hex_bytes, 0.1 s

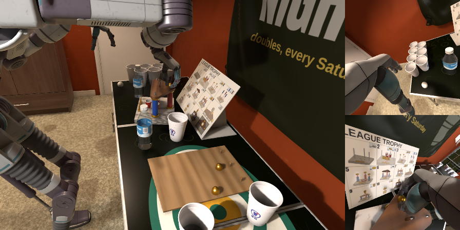R 10 443 1060, 1 100 0, 80 -1 -61, 17, tips 19 39 153, 33 76 154, 8 76 154. L -418 340 1365, 1 100 2, -69 3 -72, 119, tips 21 14 152, 30 -130 154, 6 -130 154. Base. Camera 624, 2 52 86, 100 -5 0

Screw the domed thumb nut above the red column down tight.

7F77F98087FA808893FC47E578A82480D83580E800826812800800800800800800000800800800800800800800800800800800800
